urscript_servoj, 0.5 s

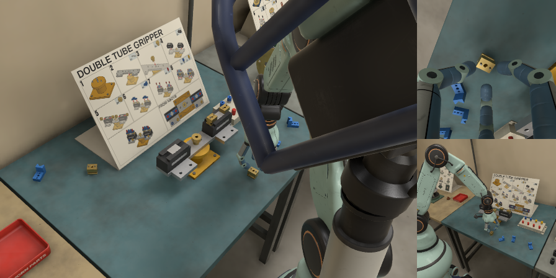R joints 41 22 122 11 31 -52, 288 -269 57, 0 1 -100, 100 3 0, 33, tips 0 -25 147, 21 12 146, -22 12 147. Torso joints 273. Base. Camera -33 484 889, 39 -61 -69, -79 -60 8
servoj([0.7215, 0.3902, 2.1269, 0.1878, 0.5363, -0.9088])
rq_move(195)
set_thumb([0.000, -0.025, 0.147])
set_index([0.021, 0.012, 0.146])
set_middle([-0.022, 0.012, 0.147])
set_torso([0.273])
set_base([0.000, 0.000, 0.0000])

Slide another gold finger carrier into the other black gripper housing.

servoj([0.7164, 0.4177, 2.1300, 0.1801, 0.5049, -0.9072])
